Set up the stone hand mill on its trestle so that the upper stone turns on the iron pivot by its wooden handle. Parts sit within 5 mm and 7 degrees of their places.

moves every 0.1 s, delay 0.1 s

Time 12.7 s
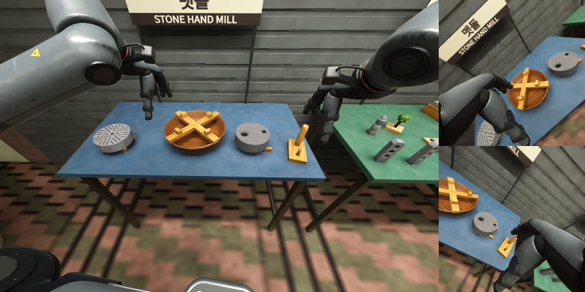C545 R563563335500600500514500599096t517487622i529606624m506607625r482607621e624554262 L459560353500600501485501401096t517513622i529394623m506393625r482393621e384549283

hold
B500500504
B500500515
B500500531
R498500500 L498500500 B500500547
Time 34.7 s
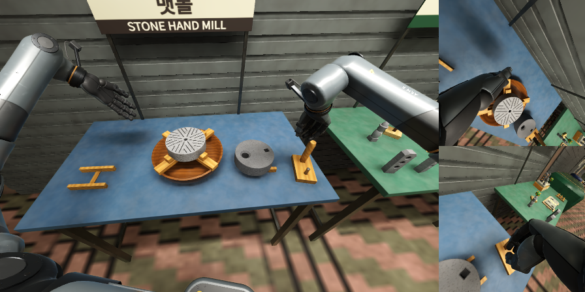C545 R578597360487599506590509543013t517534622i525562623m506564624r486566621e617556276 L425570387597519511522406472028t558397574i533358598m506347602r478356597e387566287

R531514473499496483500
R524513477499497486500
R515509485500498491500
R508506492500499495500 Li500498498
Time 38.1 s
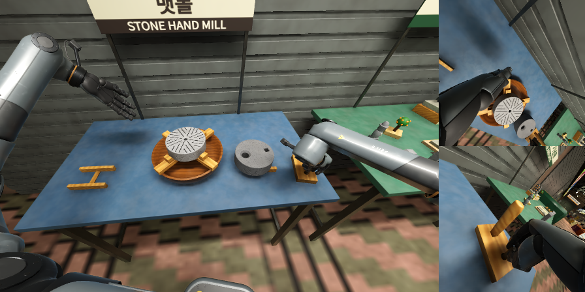C545 R591630351509599505587490548002t516542620i525560624m506560624r486558621e620565268 L425570387597519511522406472029t558397574i533357596m506347602r478356597e387566287

R500485500
R500488500
R500493500t504517493
hold
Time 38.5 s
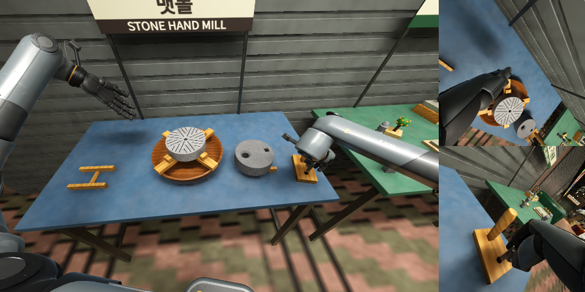C545 R591625351509599505587490548003t516540621i525560624m506559623r487557621e621563268 L425570387597519511522406472029t558397574i533357596m506347602r478356597e387566287

hold
R499499500
R497493502500498499500
R493484505500496499500
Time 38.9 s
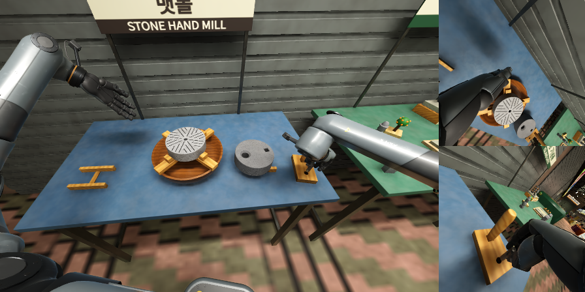C545 R590624351510599505587489549003t516540621i525560624m506559623r487557621e621563269 L425570387597519511522406472029t558397574i533357596m506347602r478356597e387566287

R485475510500493500500
R476469516501490499500
R467470521501489499500
R461474523501489499500
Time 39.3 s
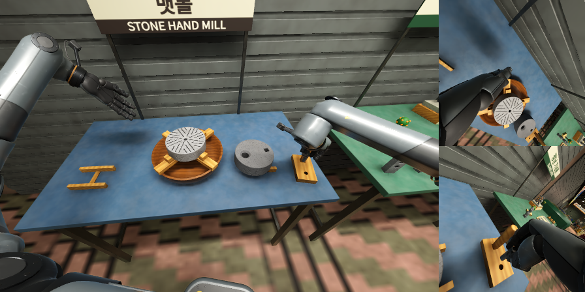C545 R580612358510599507579488560003t516540621i525560624m506559623r487557621e618560275 L425570387597519511522406472029t558397574i533357596m506347602r478356597e387566287

R456479524501488499500
R453482523501488499500
R451484521501488499500
R451486519502488499500
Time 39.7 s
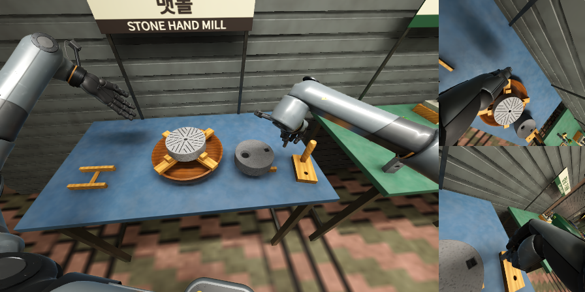C545 R560604368510599510567486573003t516540621i525560624m506559623r487557621e607559287 L425570387597519511522406473029t558397574i533357596m506347602r478356597e387566286

R450488517502488499500e473502523
R449490515501488499500
R448491513501488499500
R447492510501488499500
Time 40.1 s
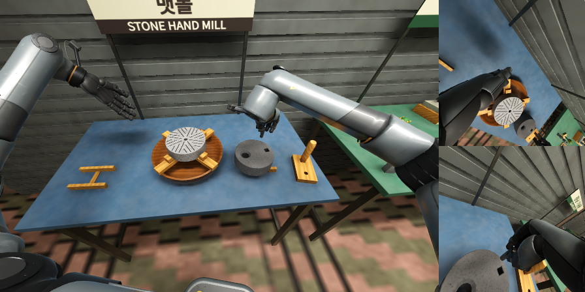C545 R537599375510599513552484584003t516540621i525560624m506559623r487557621e594558297 L425570387597519511522406472029t558397574i533357596m506347602r478356597e387566286

R446493508502488500500t505520491i499484493m500494497
R446494507502488500500t505519491e467500515
R446495504501489499500t505520491e466502513
R445496502501488499500t506523488i499482492m500493497
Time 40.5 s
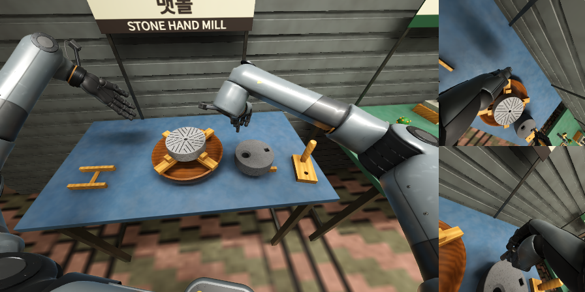C545 R516597378509598516538482591002t517540621i525560624m506559623r487557621e583557303 L425570387597519511522406472029t558397574i533357596m506347602r478356597e387566287

R445497499501488500500t505522489
R446497497502488500500t505523489
R446498495502488499500t504527486i498481492m500493497
R446500492501488499500
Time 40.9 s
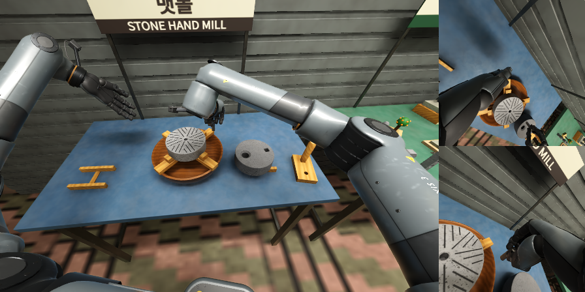C545 R489596377507598519519480596001t517541621i525560624m506559623r487557621e563556307 L425570387597519511522406472029t558397574i533357596m506347602r478356597e387566287

R449503490501489499500t504528485i498479491m500491496r500498500e469490502
R454505489501490500500t505528485m500490496e471484501
R467505491501492500500e479488500
R480504493501495500500
